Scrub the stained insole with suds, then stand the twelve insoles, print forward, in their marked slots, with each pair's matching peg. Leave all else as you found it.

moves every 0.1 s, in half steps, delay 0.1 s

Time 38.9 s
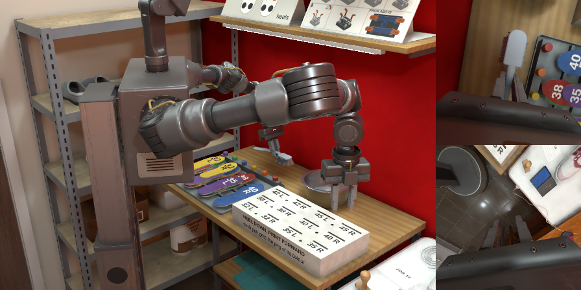C522 R576652522500600500600500508032e545561474 L560716749520594472420500440014e506619725

R498544499e498544499 L500542500e499544502
R498544499e500544500 L500544500e500544500
R500542500e500542500 L500542500e499542502
R500538500e498540499 L500536500e496538505
R500526500e496532499 L500524500e494528508
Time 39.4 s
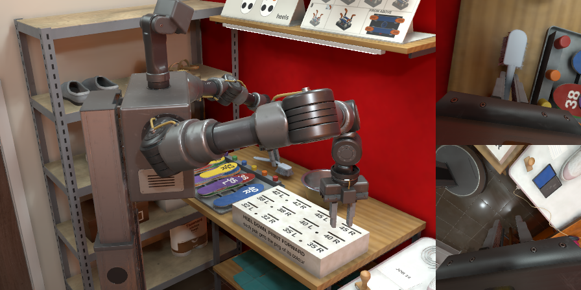C522 R576666522500600500600500508032e545573474 L561729749520594472420500440014e506631725

Le498514503
hold
L498500499500502500500
hold
hold
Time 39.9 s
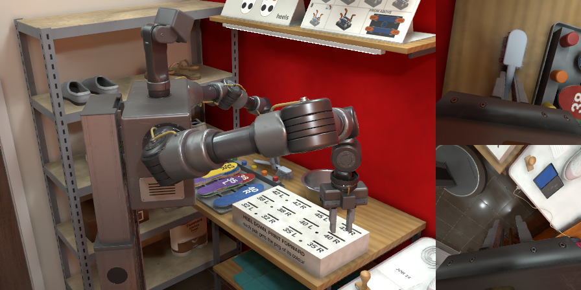C522 R576669522500600500600500508032e544577474 L561732749520594472420500441014e506635726

L499504502
L497506500
L497506500
L498506499
hold
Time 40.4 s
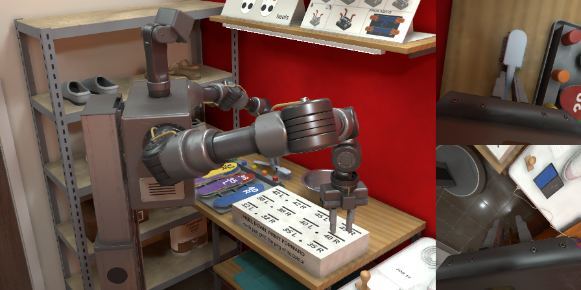C522 R576669522500600500600500508032e544577474 L560734749520594472419500441014e506636725

L500502500500498500530
hold
L499502502500500500500
hold
hold
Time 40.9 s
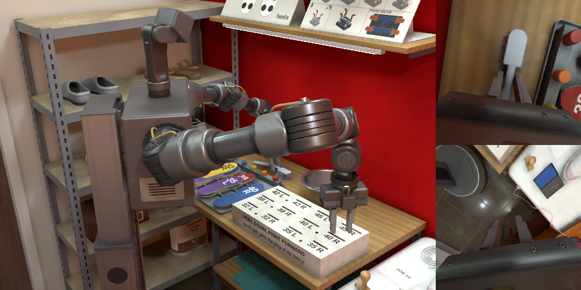C522 R576669521500600500600500508032e544577474 L560734749521594472420500440024e506636725

hold
hold
L501490498
L500480500
L496466502500498500500
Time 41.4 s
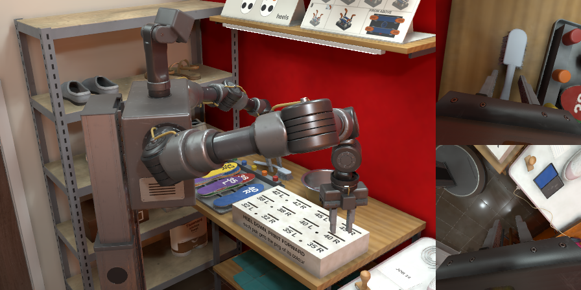C522 R576669522500600500600500508032e544577474 L560734749521594472420500440044e506636726

L492458504500494500500
L484456511500486500500
L475462516500480503500
L465474524499472504500
L458486529500466503500
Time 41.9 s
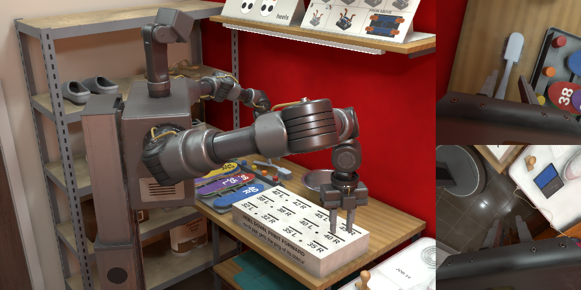C522 R576669522500600500600500508032e544577474 L557724751522594475426500433044e497628732

L453492532500464503500
L453494532499464504500
L453494532499462504500
L454494531501462506500
L452494531501462506500
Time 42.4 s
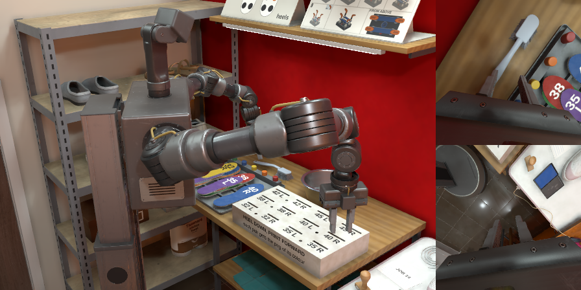C522 R576669522500600500600500508032e544577474 L547721758526595482448498415044e482624738

L453494532500462503500
L453496532500464503500
L452494531501464506500
L452494531501462506500
L452494531502462504500
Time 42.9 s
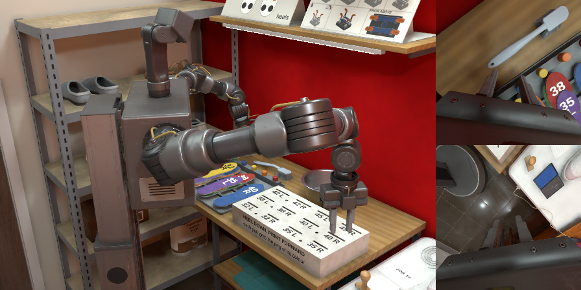C522 R576669522500600500600500508032e544577474 L534720767527596491481497402044e470621741

L452494531500462503500
L453494532499462504500
L450494533501462506500
L450494533502462504500
L452496531502462504500
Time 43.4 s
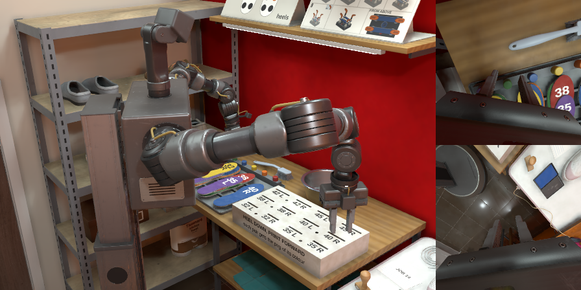C522 R576669522500600500600500508032e544577474 L521718775524597501516497401044e461618742

L449496532501462506500
L453498530499466504500
L457504528500468503500
L466512522500474503500
L476516515500480503500
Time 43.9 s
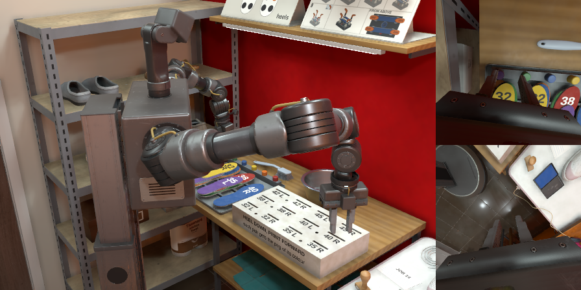C522 R576669522500600500600500508032e544577474 L507718784518598509551499414044e455616742

L487518508
L493518502502496501500
L497510500500498500500
hold
hold
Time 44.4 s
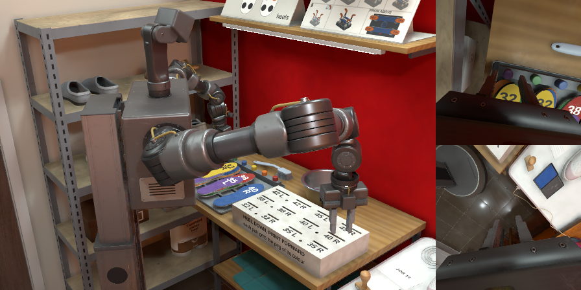C522 R576669522500600500600500508032e544577474 L504722786516598511559500419044e456618742

hold
hold
hold
L503500500
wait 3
L500502500
L500508500
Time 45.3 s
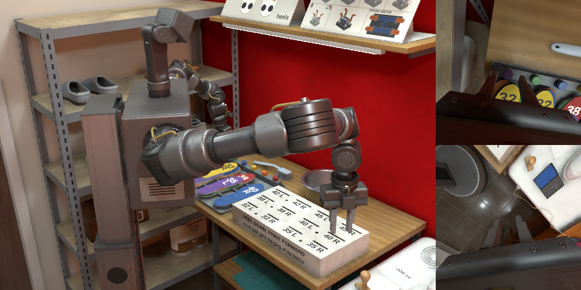C522 R576669522500600500600500508032e544577474 L504722786516598511559499419044e457618742

L500516500
L500520500
L500522500
L503520500
L500516500
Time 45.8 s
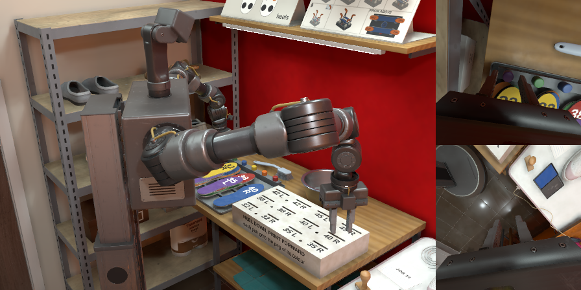C522 R576669522500600500600500508032e544577474 L504726787516598511559499419044e459620742

L500508500
L500504500
hold
hold
L500498500500500500472
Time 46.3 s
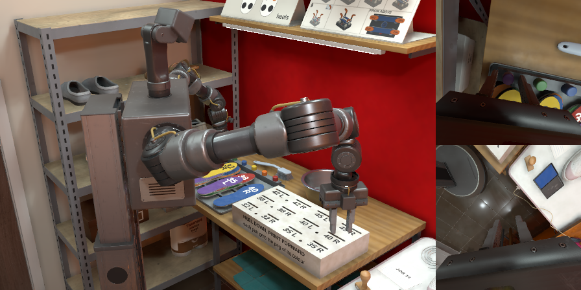C522 R576669522500600500600500508032e544577474 L504729787516598511559499419044e460621742

hold
hold
hold
hold
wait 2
L500492500500500500492
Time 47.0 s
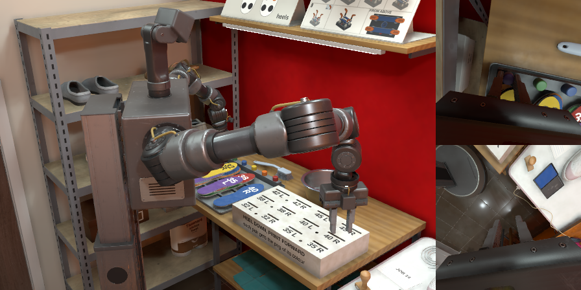C522 R576669522500600500600500508032e544577474 L504729787516598511559499419022e460621742

L498482499
L498466499
L500454497
L504448488500502500500
L511448476500504500500
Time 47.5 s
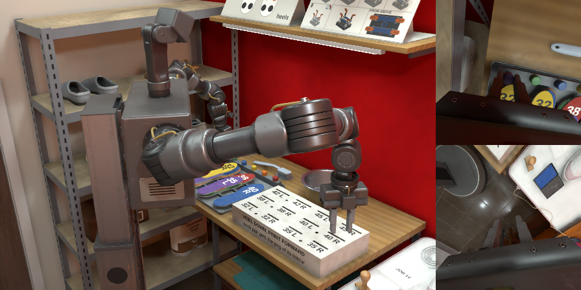C522 R576669522500600500600500508032e544577474 L504722786516598511559499419022e457618742

L518456456500508500500
L522468437499512502500
L531480418499516502500
L536488405500518500500
L538492399500520500500
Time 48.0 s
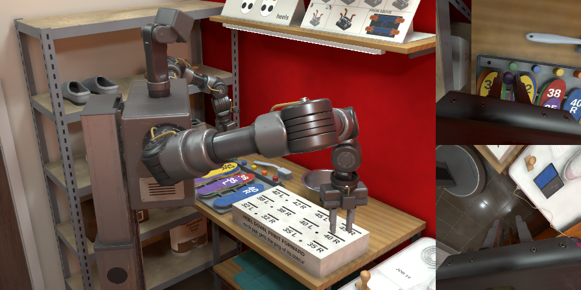C522 R576669522500600500600500508032e544577474 L510712771517598510550500413022e450613742

L538492396500520500500
L538492396499520502500
L538492399497520500500
L538492399497520500500
L538492396500520500500
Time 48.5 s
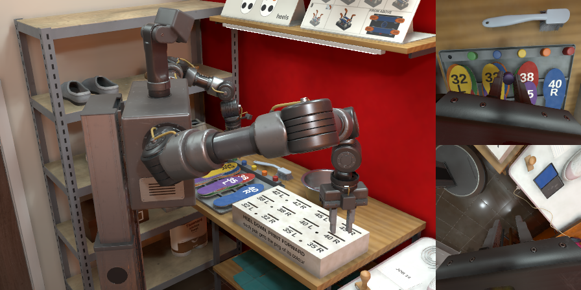C522 R576669522500600500600500508032e544577474 L521710743518598506533500406022e453613742

L537492398500518500500
L538490399500518500500
L538492399499520502500e567514497
L539492397499520502500e575512493
L538490399500520500500e578514489
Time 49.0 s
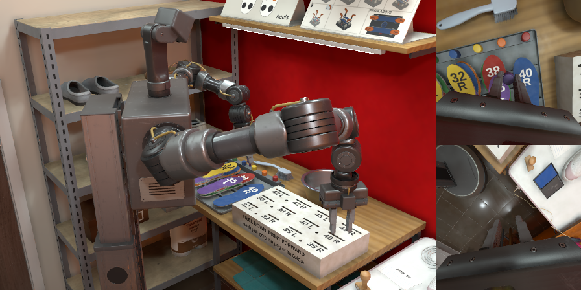C522 R576669522500600500600500508032e544577474 L531707716519598503516500401022e466618742

L535492396500520500500e586516482
L535492396500518500500
L535494396500518500500
L531498396499520502500e598510463
L527498393499520502500e607492450
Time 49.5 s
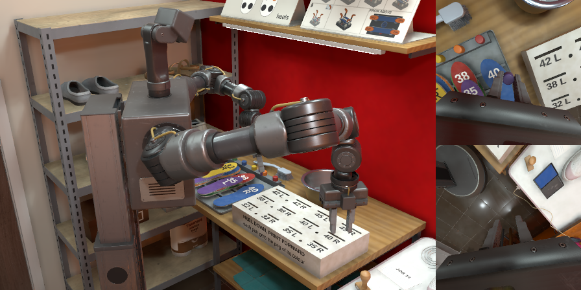C522 R576669522500600500600500508032e544577474 L540705689519598500499500400022e490622736

L524498391500518500500e612478444
L521500391500518500500e609478434
L520500393500518500500e603482425
L522500394500518500500e599478417
L520502393500520500500e593484409
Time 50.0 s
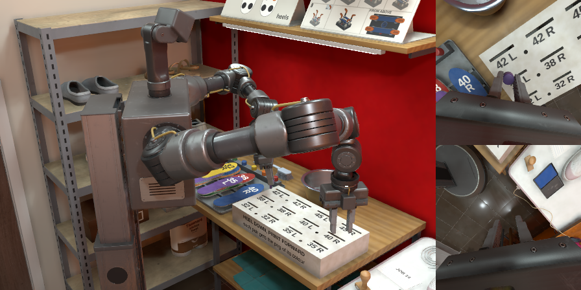C522 R576669521500600500600500508032e544577474 L546705663519598497484500401022e518618720

L520500393499520502500e579494407
L520500393497518500500e567502407
L520500393498518499500
L520500393500518500500
L519502394500518500500
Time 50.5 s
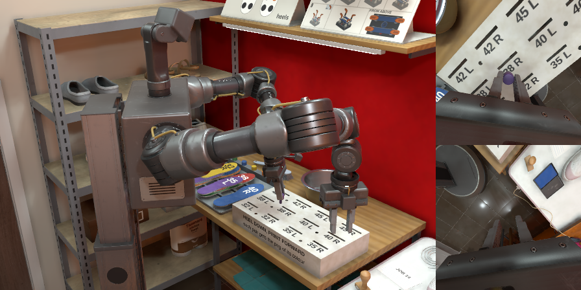C522 R576669522500600500600500508032e544577474 L552706632518598493465500406022e539617696

L521500391500518500500
L521500391498518499500
L520500393498518499500e527502400
L521502396498518499500e522496404
L520504403500518500500e515502406
